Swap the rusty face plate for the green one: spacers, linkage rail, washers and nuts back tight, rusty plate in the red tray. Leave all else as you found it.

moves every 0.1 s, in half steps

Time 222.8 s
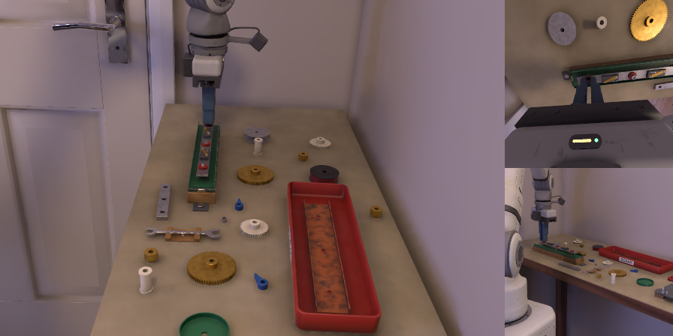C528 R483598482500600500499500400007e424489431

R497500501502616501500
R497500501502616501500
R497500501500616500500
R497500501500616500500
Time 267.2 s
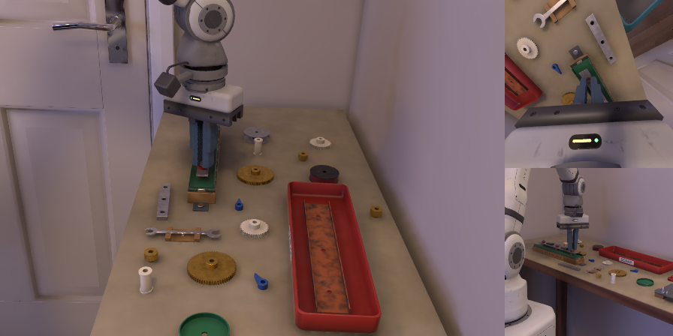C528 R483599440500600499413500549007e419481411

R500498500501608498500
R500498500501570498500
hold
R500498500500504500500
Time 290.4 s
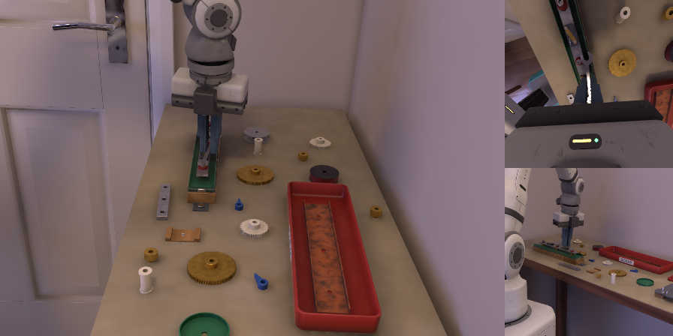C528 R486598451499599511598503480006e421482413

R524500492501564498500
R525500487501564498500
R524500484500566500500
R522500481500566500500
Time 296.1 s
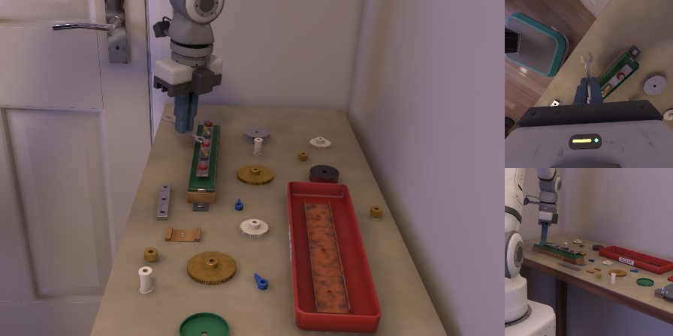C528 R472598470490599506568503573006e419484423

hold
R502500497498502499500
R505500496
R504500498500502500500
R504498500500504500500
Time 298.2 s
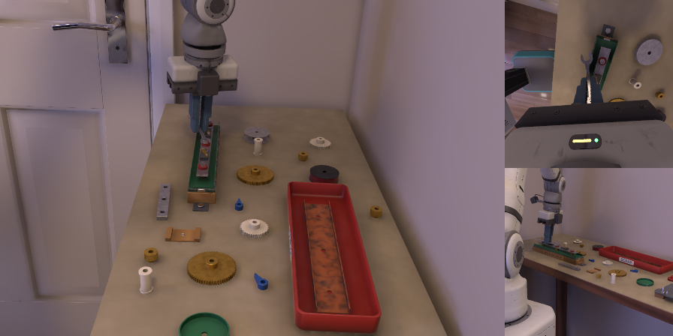C528 R479598471494599510595503532006e422485423

R522498502500556500500
R526498500500564500500
R527500496498566499500
R526500493498566499500
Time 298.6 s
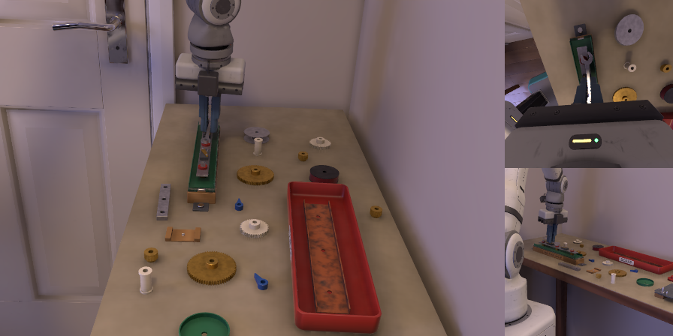C528 R484598472498599512599503490006e423486423

R525498490498564499500
R526498486500566500500
R525498483500566500500
R523498479498566499500
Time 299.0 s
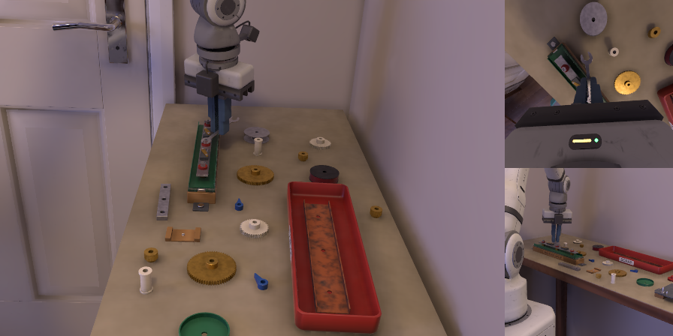C528 R489598470503599512584504446006e424486422

R521498478498566499500
R519498474498566499500
R515498472497566501500
R512498470497566501500
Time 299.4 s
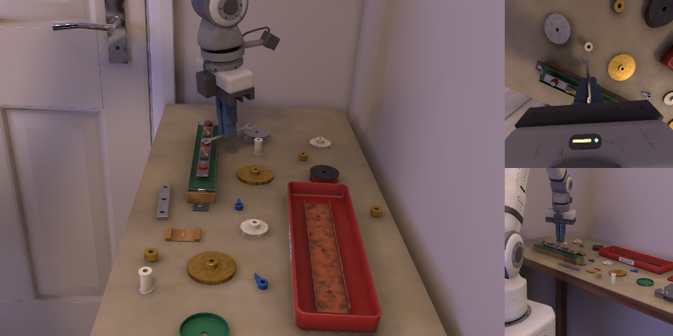C528 R493598466508599509550504414006e424486421

R510498469497566501500
R507498467497566501500
R503498466497566501500
R498498466497566501500
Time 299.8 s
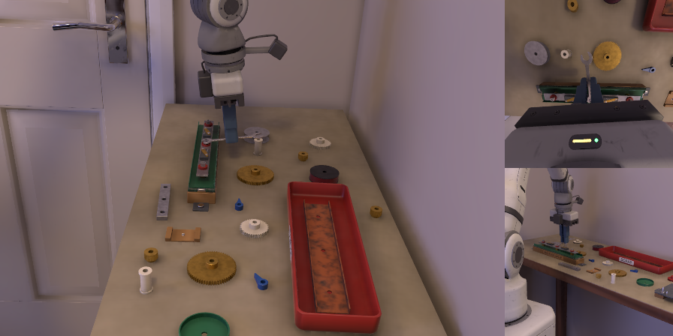C528 R494598462511599505506504400006e424485420

R496498465497568501500
R491498466499568502500
R488498466499568502500
R483498468497568501500
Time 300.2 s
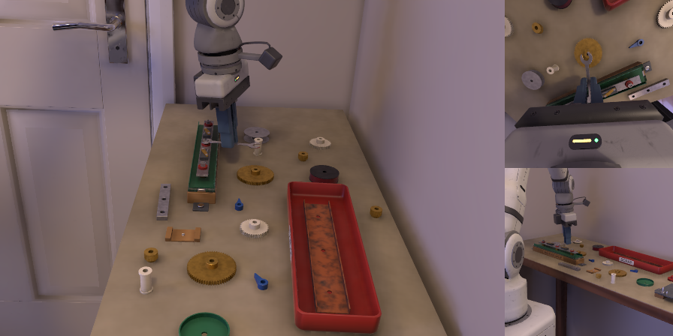C528 R493598457512599500461505408006e422484419

R482498469496564502500
R485500479498542503500
hold
hold
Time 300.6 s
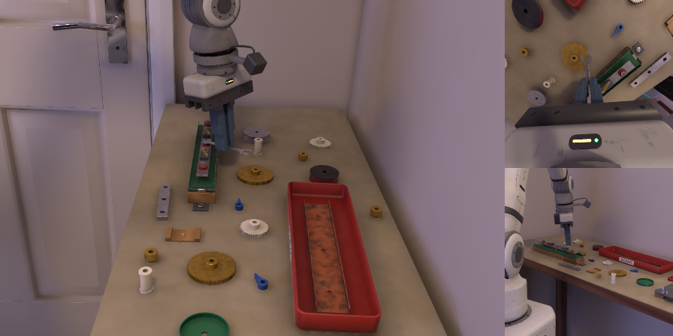C528 R492598454512599497436505423006e421483418

R492498490
R492498490496506502500
R491498487496512502500
R488498485498520503500
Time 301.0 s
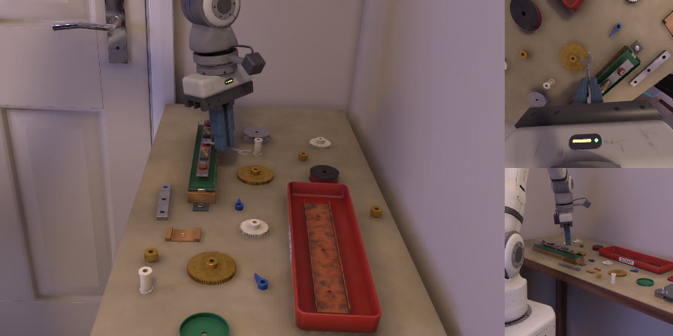C528 R491598454511599496433504426006e421483418

R485500483499532502500
R480498483499542502500
R477498483498546503500
R477498483498544503500
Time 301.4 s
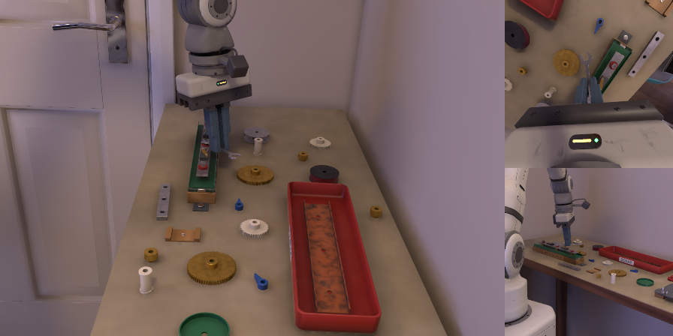C528 R489598452510599493416505445006e420483418

R481498488498530503500
hold
hold
hold
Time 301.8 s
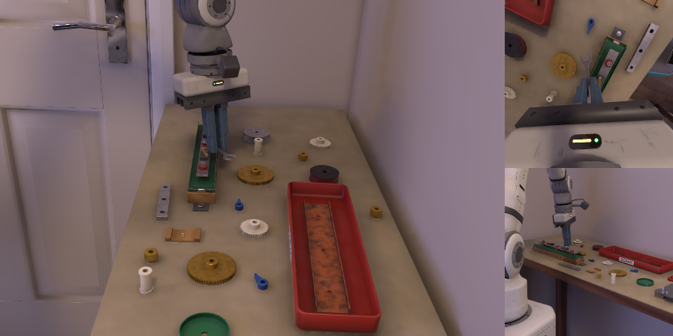C528 R488598451509599492412505452006e420483418

R498500496498494503500
R506498499498484503500
R511496493499484502500
R515492491500488500500
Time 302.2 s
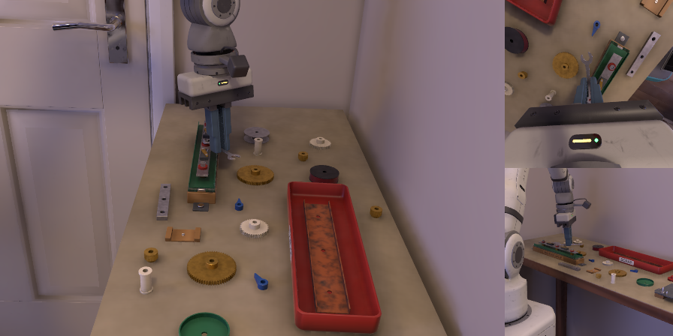C528 R490597451509599492416503445006e421483418

R509482494500478500500
R501476503500460500500
R492482521500434500500
R486492536500412500500
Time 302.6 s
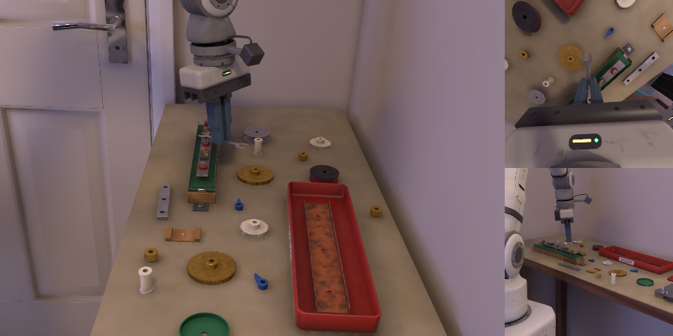C528 R490594453511599496442503419006e419482417

R483498546500400500500
R479500548500396500500
R476500549500392500500
R476500549500392500500
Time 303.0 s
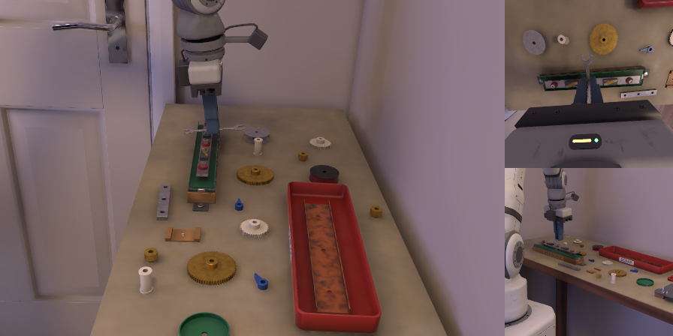C528 R485594463511599504514503401006e417482418

R476500549500392500500
R476500549500392500500
R476500549500392500500
R477498547500392500500
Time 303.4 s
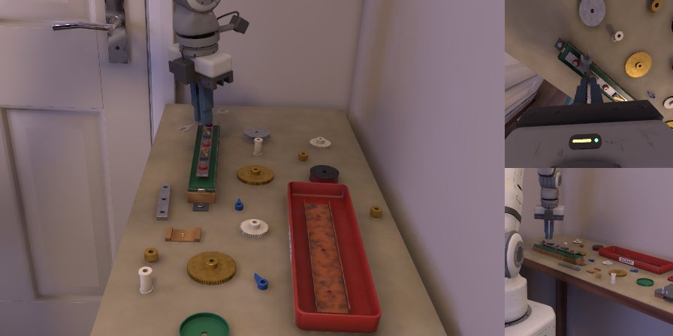C528 R480594473504599510579503439006e417482421

R475500546500392500500
R475500546500392500500
R475500546500392500500
R475500546500392500500
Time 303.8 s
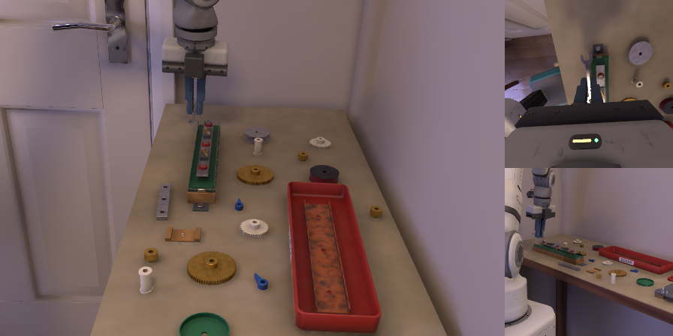C528 R475594482496599510599503513006e419485426

R475500543500394500500
R478500538500400500500
R485506528500418500500
R492514516502438501500
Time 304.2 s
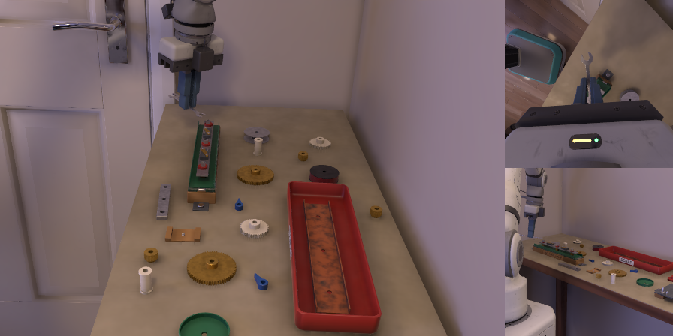C528 R472595490490599505571503571006e420488432

R496518507502464501500
R497518501
R498512499
hold
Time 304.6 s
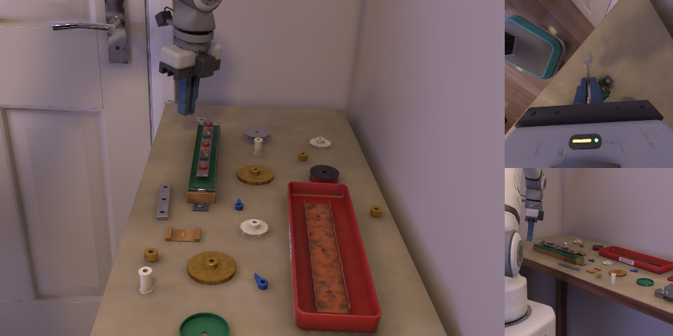C528 R471598490489599505563503578006e421489434

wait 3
R503498499
R504498500500504500500
R507500500500506500500
hold
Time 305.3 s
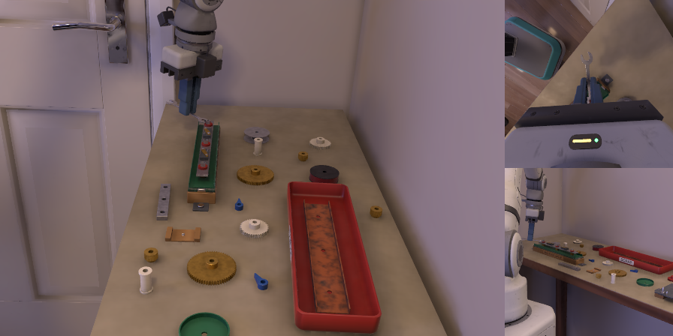C528 R472598490489599505565503576006e422490434

R504500500498504499500
R505498503498508499500
R507498507500516500500
R509500508503522499500
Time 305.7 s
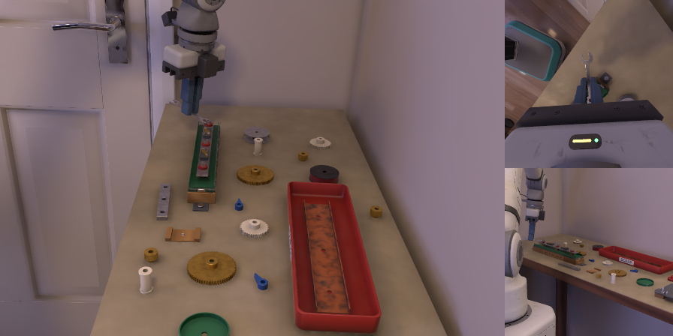C528 R473598491490599505570504572006e423490434

R511500509501526498500
R512500508501528498500
R512500508500528500500
R513498506500526500500
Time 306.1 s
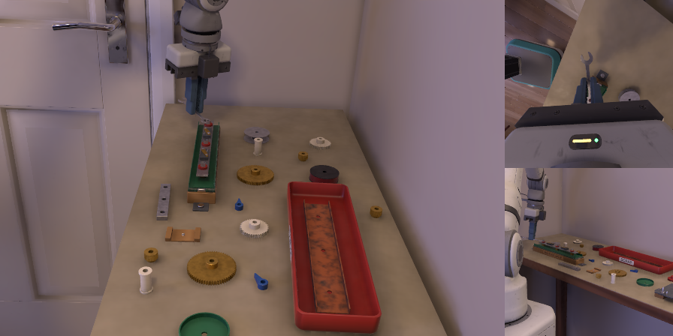C528 R475598492491599507583503556006e423491434

R512498503501522498500
R510500499501516498500
R508500495
R506500494
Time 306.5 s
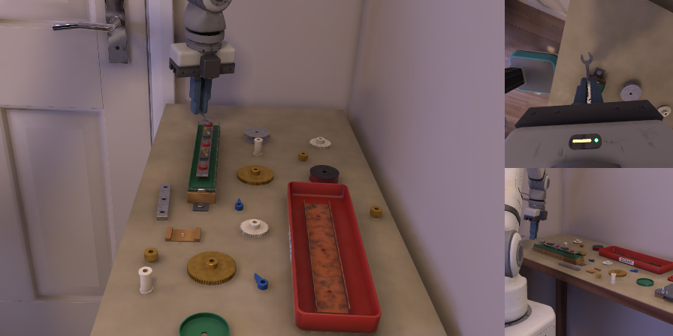C528 R477598492492599508589503546006e424491434

hold
hold
R504498500500512500500
R510498504500528500500
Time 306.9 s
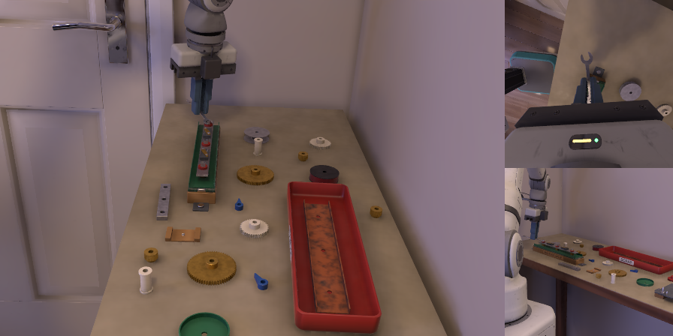C528 R478598492493599509590503543006e424491434

R518500505500544500500
R523500505498556499500
R527500503498564499500
R527500498501564498500
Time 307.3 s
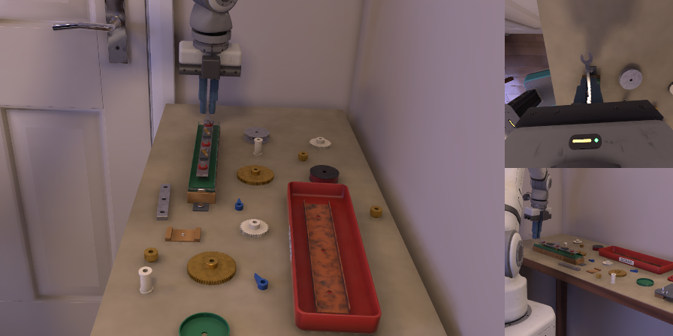C528 R482598493496599510600503506006e425492434

R528500497501564498500
R528500494501564498500
R528500489498566499500
R526500486499566497500
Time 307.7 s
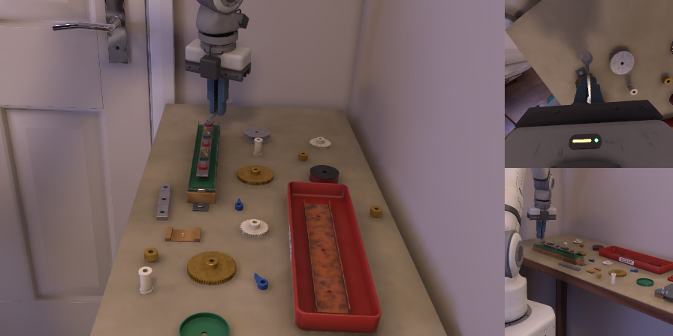C528 R487598492501599511592503461006e426492434

R525500483499564497500
R522500481501564498500
R521500478500566500500
R519500474498566499500
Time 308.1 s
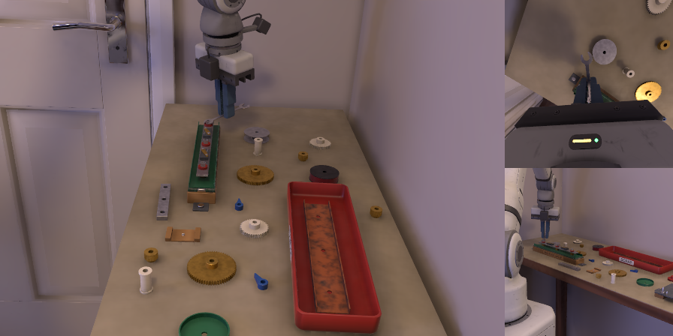C528 R490598490506599510569503428006e427492433

R515500472498566499500
R512500470498566499500
R509500468498566499500
R504500467498568499500
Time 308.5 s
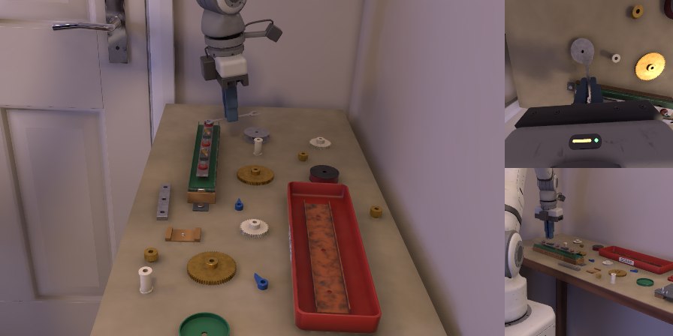C528 R493598485510599506524504403006e426491431

R503500466497568501500
R498500466499568502500
R494500465499568502500
R490500467497564501500
